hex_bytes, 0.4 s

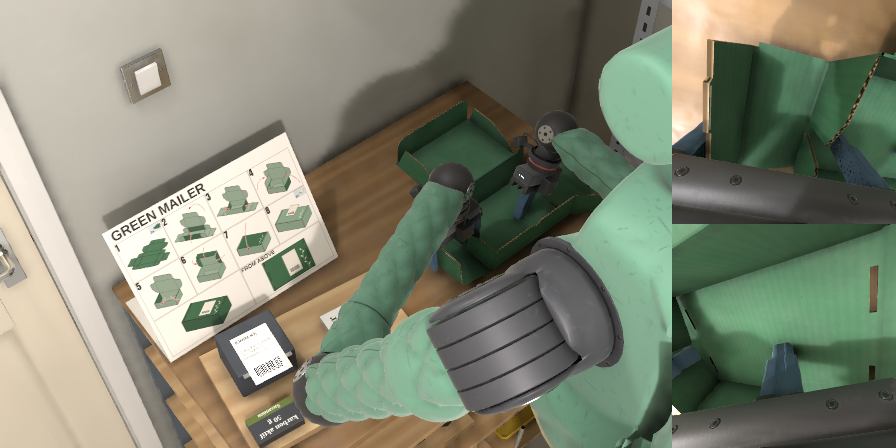R 303 1500 1315, -32 91 -25, 72 41 56, 0. L 150 1480 1206, 6 100 5, 78 -8 62, 110. Base. Camera 1515, -5 75 66, 100 7 0

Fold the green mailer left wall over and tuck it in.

7FD8047FE800800800FFA7F68C57DB7DE8027FE000800801803
